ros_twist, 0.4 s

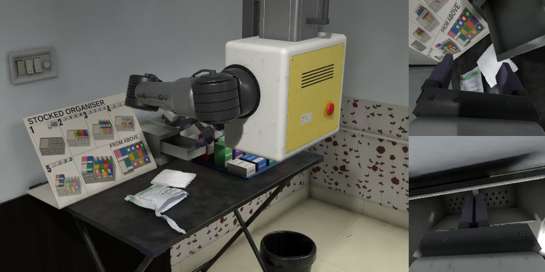R 742 -299 816, 50 0 -87, 1 -100 0, 2. L 432 -101 906, 78 33 -54, -31 -54 -78, 78. Base. Camera -679 1087 1467, 63 -71 -33, -75 -66 -1

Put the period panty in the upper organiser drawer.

right_twist: {linear: {x: 0.000, y: 0.000, z: 0.000}, angular: {x: 0.00, y: 0.00, z: 0.00}}
right_gripper: {position: 0.004}
left_twist: {linear: {x: 0.009, y: 0.035, z: -0.005}, angular: {x: -0.41, y: 0.32, z: 0.46}}
left_gripper: {position: 0.078}
cmd_vel: {linear: {x: 0.000, y: 0.000}, angular: {z: 0.000}}
